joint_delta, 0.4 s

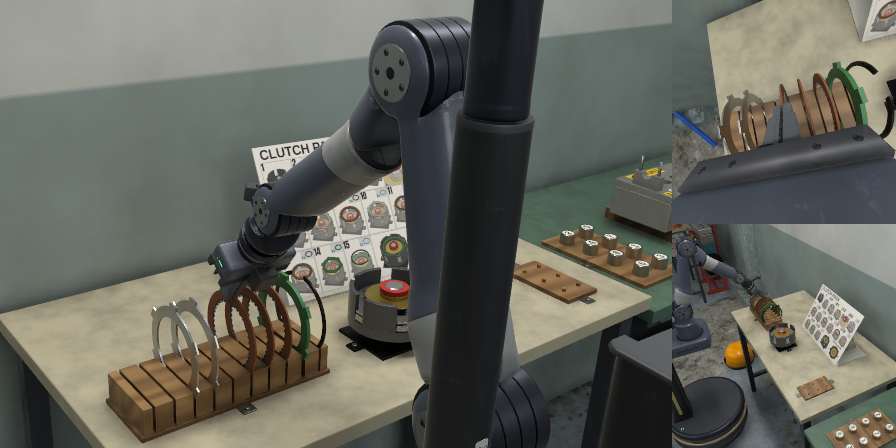R joints -2 24 104 3 14 -4, 566 22 166, 61 4 -79, 6 -100 0, 2. Torso joints 494. Base. Camera -461 567 749, 75 -54 -38, -56 -82 5

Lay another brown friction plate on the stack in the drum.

R535432476626604387498 B500500500
